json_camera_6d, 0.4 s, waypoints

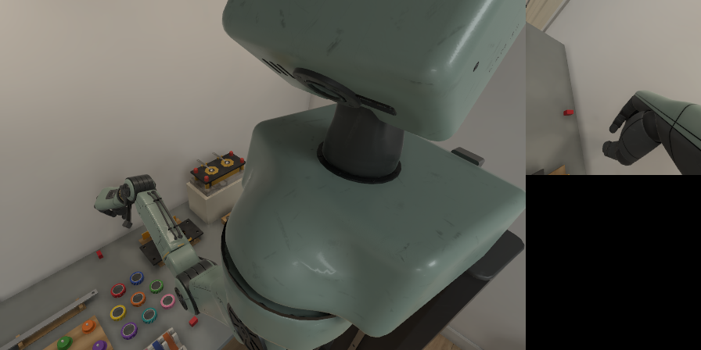R -512 142 1000, -13 50 86, -98 -21 -3, 9, tips 19 37 149, 21 76 150, 8 53 89, -13 48 80. Base. Camera 931, 5 -79 -62
{"arm": {"position": [-0.512, 0.142, 1.000], "rotation": [-0.163, 0.842, -0.514, -0.978, -0.208, -0.032], "gripper": 0.009, "thumb": [0.019, 0.037, 0.149], "index": [0.021, 0.076, 0.150], "middle": [0.008, 0.053, 0.089], "ring": [-0.013, 0.048, 0.080]}, "base": [0.000, 0.000, 0.000]}

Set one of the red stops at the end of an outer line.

{"arm": {"position": [-0.592, 0.234, 1.007], "rotation": [0.261, 0.923, -0.282, -0.933, 0.167, -0.319], "gripper": 0.009, "thumb": [0.019, 0.037, 0.149], "index": [0.020, 0.077, 0.150], "middle": [0.008, 0.053, 0.089], "ring": [-0.013, 0.048, 0.079]}, "base": [0.000, 0.000, 0.000]}
